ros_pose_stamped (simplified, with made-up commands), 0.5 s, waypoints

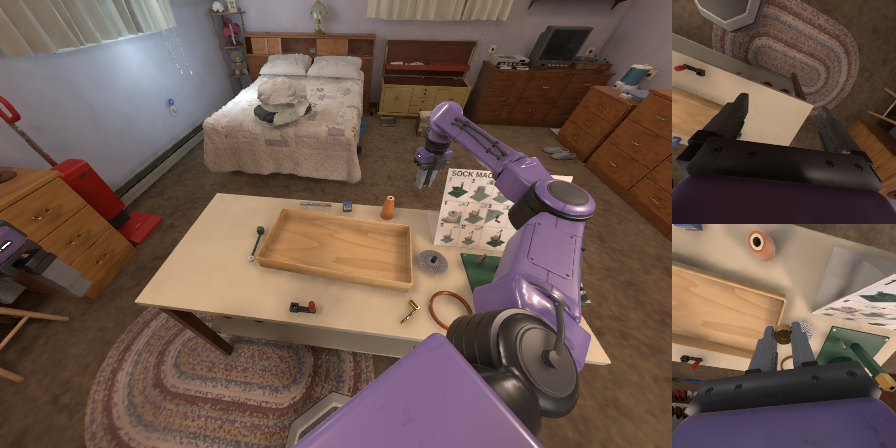R 485 -619 1028, 0 0 -100, -29 -96 0, 23. L 510 266 1150, 0 0 -100, 45 89 0, 94. Base. Head -32 47. Camera 118 -43 1484, 58 -36 -73, -53 -85 0
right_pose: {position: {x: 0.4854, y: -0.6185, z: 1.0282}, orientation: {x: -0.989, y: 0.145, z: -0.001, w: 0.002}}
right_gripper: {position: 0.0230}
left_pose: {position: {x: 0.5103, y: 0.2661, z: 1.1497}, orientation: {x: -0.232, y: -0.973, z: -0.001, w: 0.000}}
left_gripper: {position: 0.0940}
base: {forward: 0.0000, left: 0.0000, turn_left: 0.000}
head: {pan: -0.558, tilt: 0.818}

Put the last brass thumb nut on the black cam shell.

right_pose: {position: {x: 0.4852, y: -0.6182, z: 1.0286}, orientation: {x: -0.989, y: 0.145, z: -0.001, w: 0.001}}
right_gripper: {position: 0.0003}
left_pose: {position: {x: 0.5104, y: 0.2659, z: 1.1496}, orientation: {x: -0.232, y: -0.973, z: -0.001, w: 0.000}}
base: {forward: 0.0004, left: -0.0001, turn_left: -0.309}
